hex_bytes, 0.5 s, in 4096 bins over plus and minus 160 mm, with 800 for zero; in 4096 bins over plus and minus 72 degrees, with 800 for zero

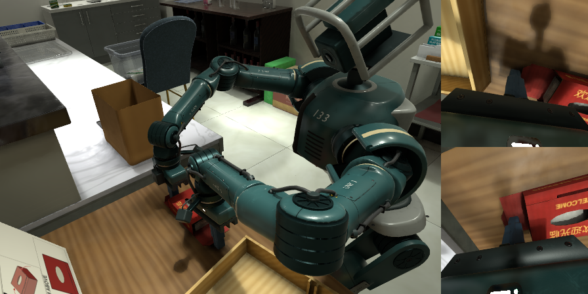R -163 587 664, -1 100 1, 59 1 -81, 0. L -35 584 497, 8 99 -14, -60 16 78, 0. Base. Camera 600, -3 54 84, 100 6 0

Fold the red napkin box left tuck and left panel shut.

800800800800800800FFF80B8457937278087F8FFF800800800
